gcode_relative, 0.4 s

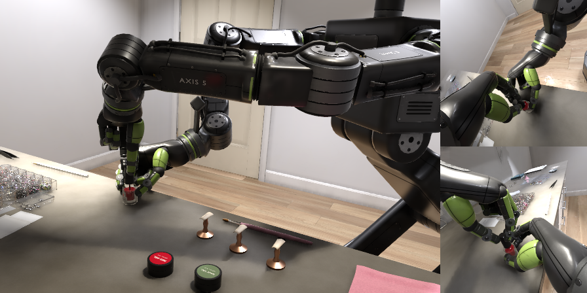R 611 92 27, 50 66 -56, 81 -58 5, 20, tips 16 28 124, 24 63 126, 6 62 125, -10 43 56, -22 42 51. L 613 98 75, 1 2 -100, -1 100 2, 7, tips 16 -35 124, 23 -55 125, 6 -57 125, -10 -43 56, -22 -42 51. Camera 654 796 314, -28 -92 -27, -96 28 6

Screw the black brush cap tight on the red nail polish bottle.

T1 G91 G1 X0.0 Y-0.1 Z0.0 A0.0 B0.0 C0.0 S5.2
T2 G91 G1 X-0.4 Y0.7 Z0.1 A-0.2 B-0.4 C0.0 S0.0
